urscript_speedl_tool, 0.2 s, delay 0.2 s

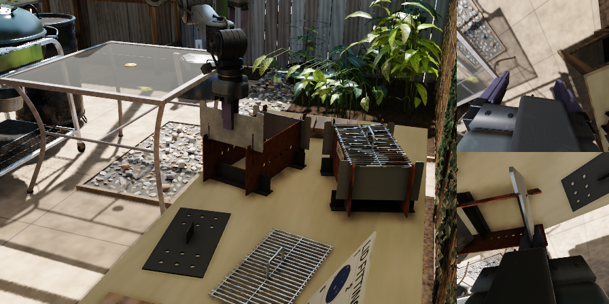R 6 471 1251, 0 100 0, -57 0 -82, 7. L 41 385 2262, 0 100 0, 50 0 -87, 94. Base. Camera 661, 0 40 91, 100 0 0

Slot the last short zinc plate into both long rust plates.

speedl(in_tool([0.000, -0.003, 0.105, 0.00, 0.00, 0.00]), a=5) # right
rq_move(255) # right
speedl(in_tool([0.000, 0.000, 0.000, 0.00, 0.00, 0.00]), a=5) # left
rq_move(0) # left
set_base([0.000, 0.000, 0.00])
